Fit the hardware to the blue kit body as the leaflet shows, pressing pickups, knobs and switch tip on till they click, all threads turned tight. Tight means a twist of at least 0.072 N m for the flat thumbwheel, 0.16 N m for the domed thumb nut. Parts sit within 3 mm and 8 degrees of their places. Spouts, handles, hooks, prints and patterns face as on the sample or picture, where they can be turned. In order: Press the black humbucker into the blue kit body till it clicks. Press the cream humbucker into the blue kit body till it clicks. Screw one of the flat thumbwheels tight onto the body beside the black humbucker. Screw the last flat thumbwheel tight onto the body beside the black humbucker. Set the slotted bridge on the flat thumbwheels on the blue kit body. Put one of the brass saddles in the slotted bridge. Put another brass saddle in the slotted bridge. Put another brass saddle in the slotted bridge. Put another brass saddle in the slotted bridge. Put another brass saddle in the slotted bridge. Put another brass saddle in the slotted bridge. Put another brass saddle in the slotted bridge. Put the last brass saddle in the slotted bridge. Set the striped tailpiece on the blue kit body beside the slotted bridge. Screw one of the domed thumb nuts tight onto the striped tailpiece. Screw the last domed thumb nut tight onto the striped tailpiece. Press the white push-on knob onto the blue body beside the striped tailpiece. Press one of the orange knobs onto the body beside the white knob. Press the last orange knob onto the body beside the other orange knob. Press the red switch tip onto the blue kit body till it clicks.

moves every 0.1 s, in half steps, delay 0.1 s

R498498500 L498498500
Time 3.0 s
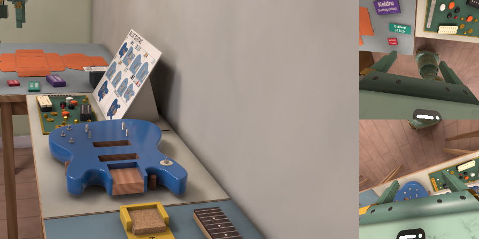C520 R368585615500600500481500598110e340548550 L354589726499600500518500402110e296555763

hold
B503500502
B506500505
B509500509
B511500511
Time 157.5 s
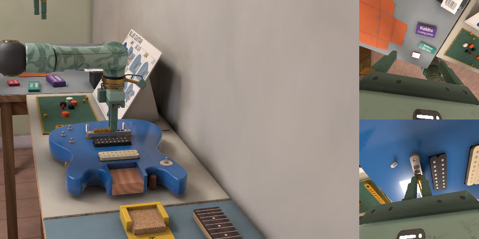C520 R459638600501600500531500405012e397580560 L359589780499600499546500411110e289552787

R498506500
hold
hold
R500500500500500502510
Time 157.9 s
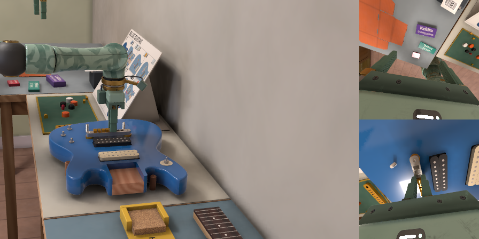C520 R459639600501600500531500405012e397580560 L359589780499600499546500411110e289552787

R500500500500500502505
hold
hold
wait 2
R498488500
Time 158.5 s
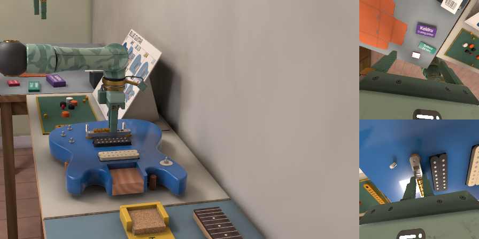C520 R459639600500600500531500405017e398580561 L359589780499600499546500411110e289552787

R496476504500498498500
R480468520502486498500
R459470542502470500504
R434484567500454502500
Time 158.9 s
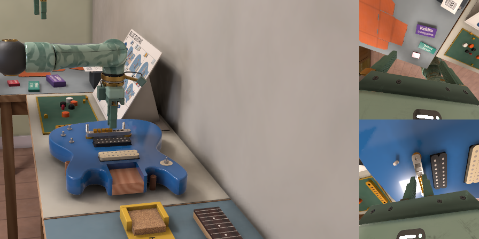C520 R458635602501600501534500406017e397579560 L359589780499600499546500411110e289552787

R416500585500444500500
R405512596500438500500
R402516598500434502500e516492520
R402518598502432502500e523486531
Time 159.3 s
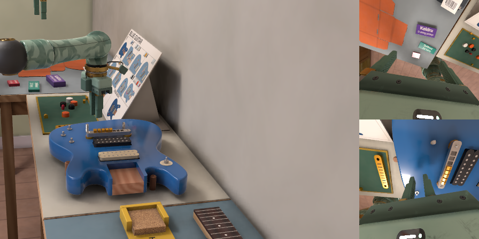C520 R442634618501600500566499425021e397579560 L359589780499600499546500411110e289552787

R402518598502434502500
R400518599502434502500
R400518599502434502500
R402516600502434500500
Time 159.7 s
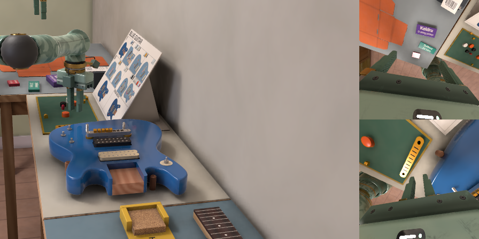C520 R422638638501600500593499464021e402576568 L359589780499600499546500411110e289552787

R402518598502434500500
R407522594502436502500
R414526587500440502500
R432534569500450502500
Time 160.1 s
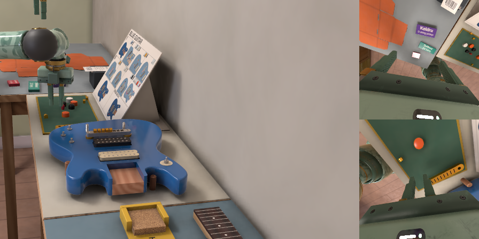C520 R402642657501600500600499509021e411575586 L359589780499600499546500411110e289552787

R452538547502462502500e514510568
R475534523502476502500
R491524509502488500500
R498512502
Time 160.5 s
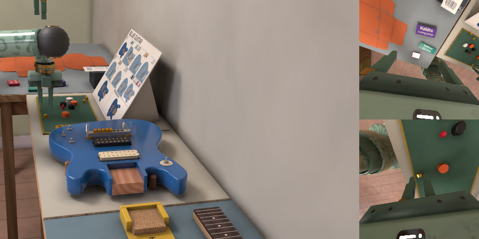C520 R391650668500600499593500538021e415577602 L359589780499600499546500411110e289552787

hold
hold
hold
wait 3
R500506500500504500500
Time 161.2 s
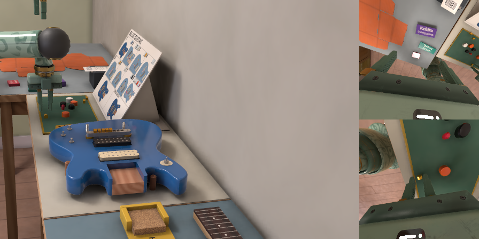C520 R391651668500600500592500539021e415577602 L359589780499600499546500411110e289552787

R500514500500508500500
R498520500
R498522500502502500500
R500516500
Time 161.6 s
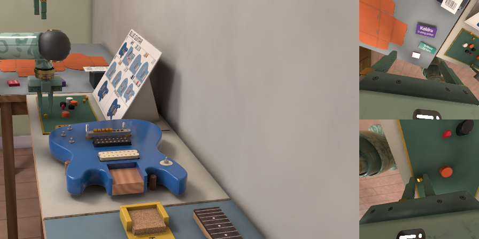C520 R391654668500600500594500535021e415579602 L359589780499600499546500411110e289552787

R500508500
hold
R498500500
R498500500500500500488
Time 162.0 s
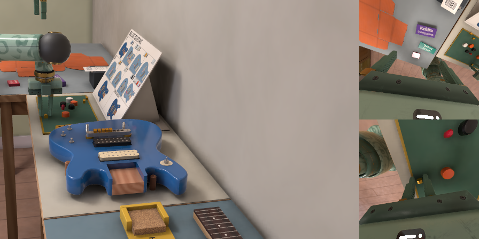C520 R391656668500600501594499535021e415581602 L359589780499600499546500411110e289552787

hold
R500500500
hold
R500500498500500500497
R500500498500500500497
R500500500500500500505
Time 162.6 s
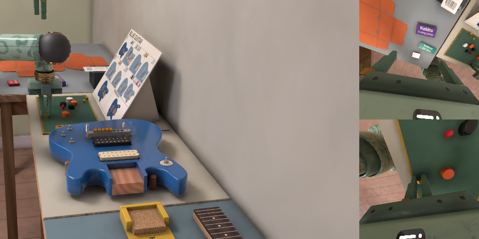C520 R391656668500600501594500535012e415581602 L359589780499600499546500411110e289552787

hold
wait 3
R498488498
R500474496500502500500
R514460485500512500500
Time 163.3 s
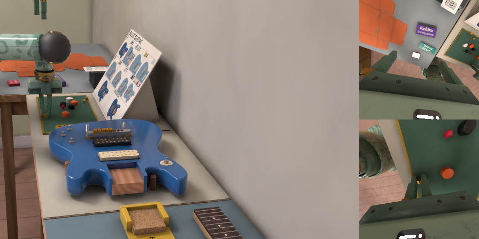C520 R391655668500600501594500535012e415580602 L359589780499600499546500411110e289552787

R532454469500526500500
R556456446500540500500
R575464428500550500500
R584472419498556500500
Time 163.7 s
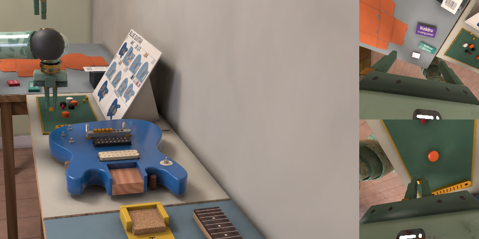C520 R400646660500600501599500515012e413577592 L359589780499600499546499411110e289552787

R588474415498556500500
R590476416498556500500
R588478415498556500500
R588478415498556498500
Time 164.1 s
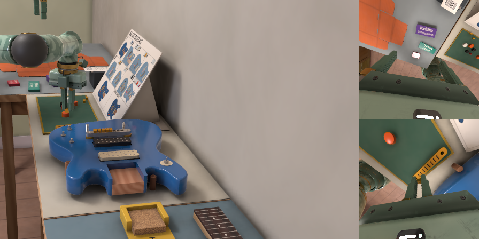C520 R418641643500600501597501475012e406577573 L359589780499600499546499411110e289552787

R588478415498556498500
R590476414498556498500
R590476414498556500500
R590478414498556500500e489494487
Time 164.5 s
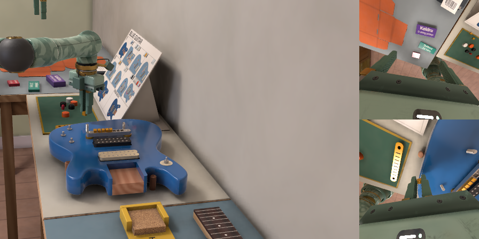C520 R437636626500600501579501439012e400578563 L359589780499600499546500411110e289552787

R590478416498556498500e494492495
R588482417498554498500e504494504
R581490423498550498500e509496511
R563506439498542498500
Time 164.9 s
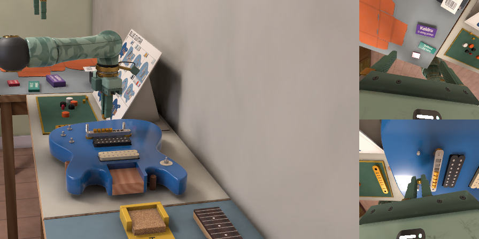C520 R457632607500600502546502411012e399577562 L359589780499600499546500411110e289552787

R545518457498532498500
R525522477498520498500
R509518493498510500500
R500510500
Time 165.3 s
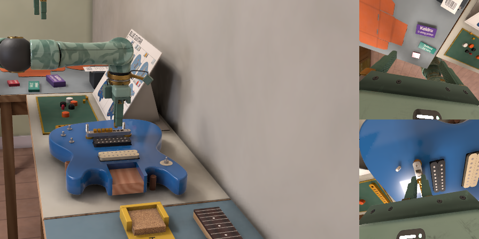C520 R463636602501600501531501405012e400578564 L359589780499600499546500411110e289552787

hold
hold
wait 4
R496504500
R494508497
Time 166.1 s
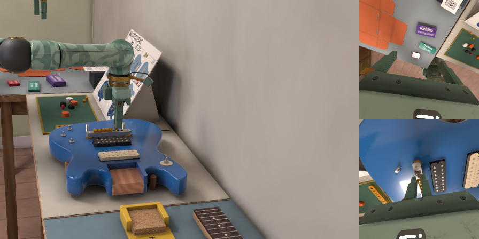C520 R463636602500600501531500405012e400578564 L359589780499600499546500411110e289552787

R494508497
R496504498
R498502500
R498504500
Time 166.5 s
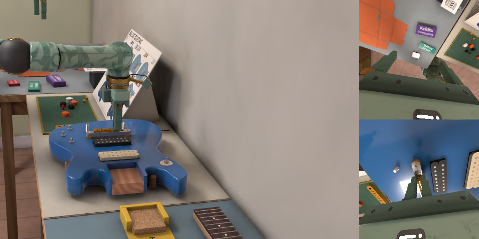C520 R462638601500600501531500405012e400579563 L359589780499600499546500411110e289552787

R500504500
R500504500
hold
R498502500
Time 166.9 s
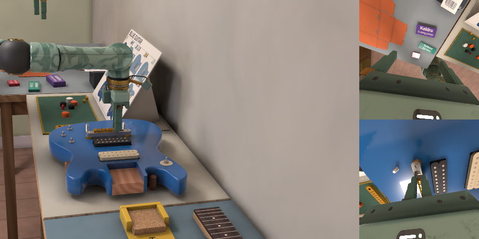C520 R462639601500600501531500405012e400579563 L359589780499600499546500411110e289552787

R498500500
hold
R498500500500500500510
R498500500500500500505
hold
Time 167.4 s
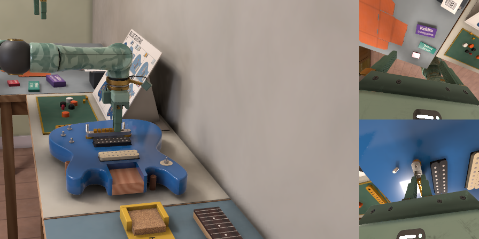C520 R462639601501600501531500405022e400579563 L359589780499600499546500411110e289552787

hold
hold
hold
R500488500
R498476504500498500500
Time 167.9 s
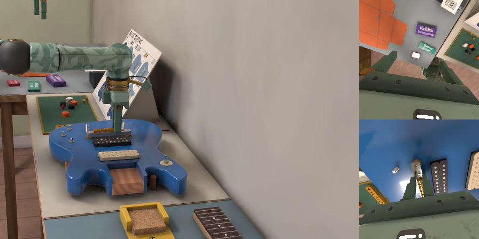C520 R462638601500600501531500405017e399579563 L359589780499600499546500411110e289552787

R491468523500484500500
R482468550500466500504
R470480583500446500500
R460494606500430500500
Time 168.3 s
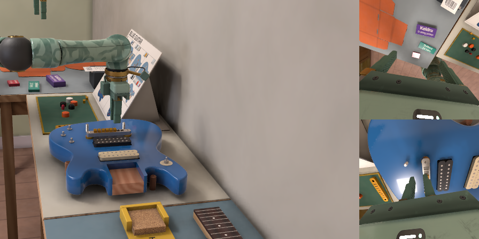C520 R460633608501600501546500411021e400577564 L359589780499600499546500411110e289552787

R454504618500422500500
R454508622502418500500
R454512624502418500500
R454512624500418500500e532488570
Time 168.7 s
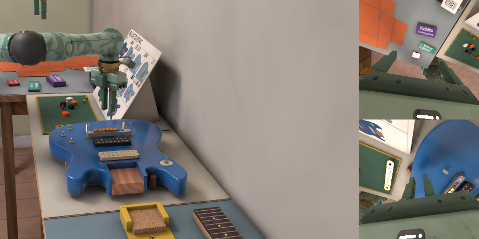C520 R449635636501600500590500456021e407575576 L359589780499600499546500411110e289552787

R456512624500420500500e531484580
R456512624502420500500
R456512622502420502500
R454510622502418502500
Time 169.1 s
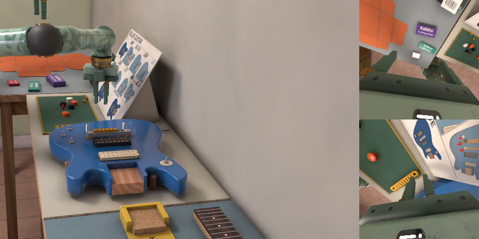C520 R441637658500600500600500505021e412573589 L359589780499600499546500411110e289552787

R456510624500418500500
R456512624502418500500
R456512624502420500500
R456512622502420500500
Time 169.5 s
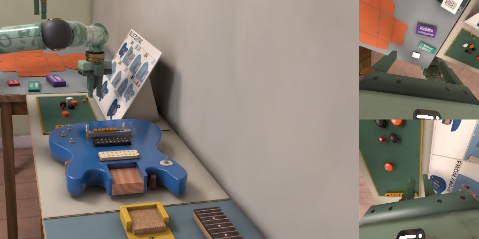C520 R431640684500600500580500560021e415573611 L359589780499600499546500411110e289552787

R456512624502420500500
R458512622502420498500
R458514618502422498500
R462520608500426500500
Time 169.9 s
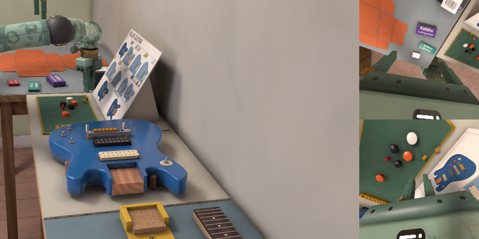C520 R421642709500600500534500594021e411574635 L359589780499600499546500411110e289552787

R470528583500440500500
R482536556502454500500
R493530527502472498500
R497522508502486498500
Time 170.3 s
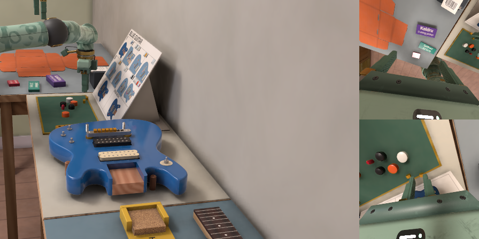C520 R415649725499600499494501600021e403579654 L359589780499600499546500411110e289552787

R500510500
hold
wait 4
R502498498
hold
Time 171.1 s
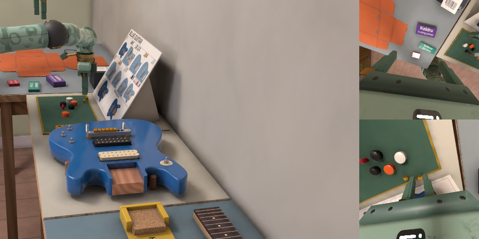C520 R415651725500600500491500600021e402581655 L359589780499600499546500411110e289552787

hold
hold
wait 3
R498506500500502500500
R498514502
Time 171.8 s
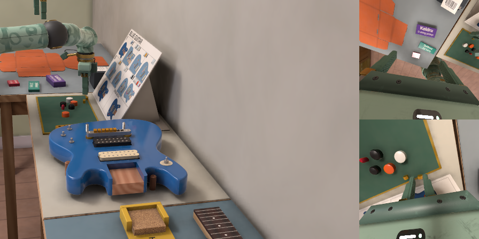C520 R416651725500600500491500600021e402582655 L359589780499600499546500411110e289552787

R498520502500502502500
R500520500
R500516498
R498510498
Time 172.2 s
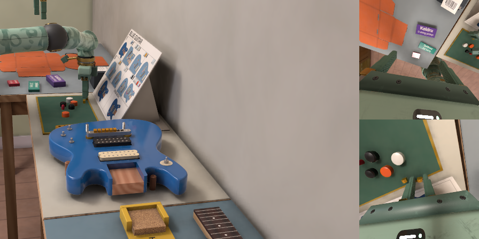C520 R416655725499600500492500600021e402584655 L359589780499600499546500411110e289552787

hold
hold
R500498500
R500498500500500500488
hold
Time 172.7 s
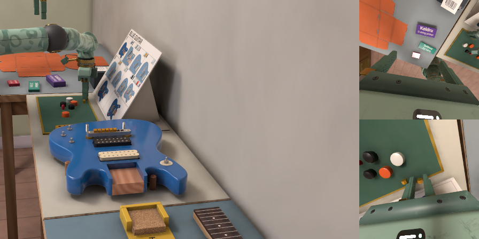C520 R416656725499600500492500600021e402585655 L359589780499600499546500411110e289552787

hold
hold
R498500500500500498497
R498500500500500498505
hold
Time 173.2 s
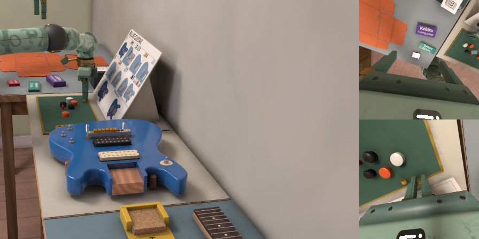C520 R415656725500600500492500600012e402585655 L359589780499600499546500411110e289552787

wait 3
R500488500
R502474496500504500500
R509458477500518500500
R518454452500536502500
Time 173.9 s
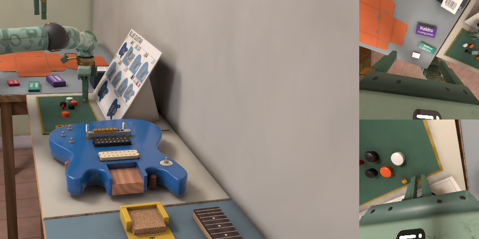C520 R416654725500600500493500600012e402583655 L359589780499600499546500411110e289552787

R532458417500556502500
R540468392500572502500
R544476378500580500500
R544478376498582500500
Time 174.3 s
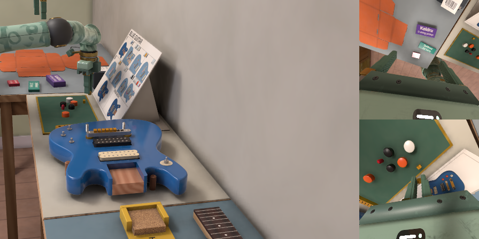C520 R423645707500600501536499593012e412575633 L359589780499600499546499411110e289552787

R546480374498580502500
R546480376498580502500
R546482376498582500500
R546482376498582500500
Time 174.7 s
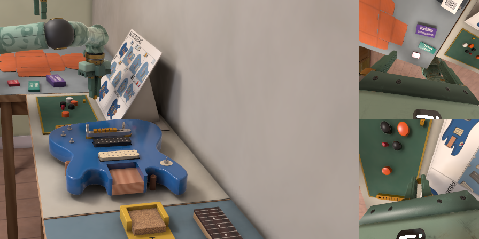C520 R432641685499600501577500564012e415573615 L359589780499600499546499411110e289552787

R546482374500580500500
R548482377500580500500
R548482377498582500500
R548480379498582502500
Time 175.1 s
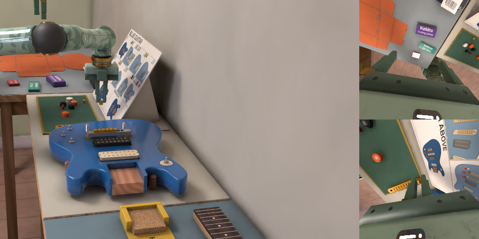C520 R442638660500600501599500511012e413573593 L359589780499600499546499411110e289552787

R546480378498580502500
R548482377498580500500
R548482377498580500500
R548482377498580500500
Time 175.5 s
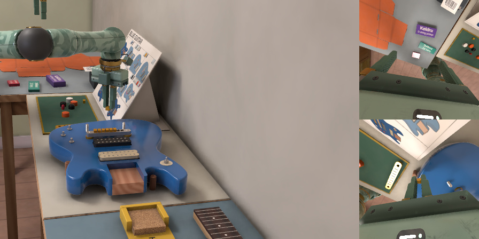C520 R454633631500600501586501448012e406574574 L359589780499600499546499411110e289552787

R546486382498576500500
R543494390498572500500
R534508413498560500500
R525520438498546500500
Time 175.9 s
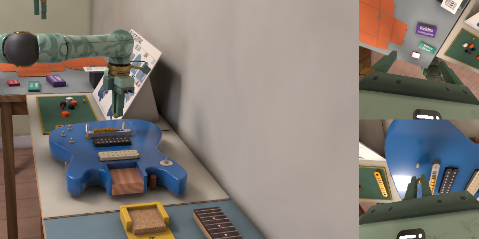C520 R462631610499600502552502415012e402575568 L359589780499600499546500411110e289552787

R514524467498528498500
R505518489498512498500
R500510500
R498502502500500500500
